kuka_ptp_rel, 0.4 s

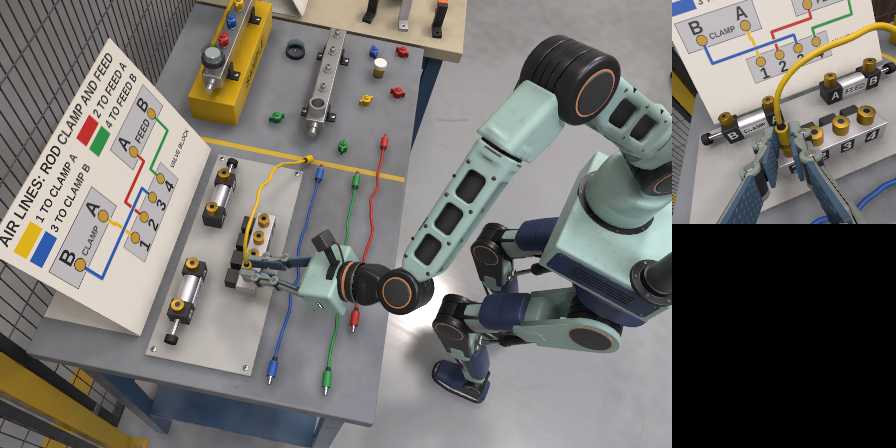R joints -40 49 28 97 68 -58 130, 529 497 91, 86 16 -49, 19 -98 1, 15. Torso joints 331. Camera 276 804 936, 19 -47 -86, -85 -52 10

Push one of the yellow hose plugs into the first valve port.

PTP_REL {A1 -0.19, A2 2.13, A3 -0.45, A4 -1.01, A5 -0.72, A6 0.18, A7 0.60}
GRIP(6.3)
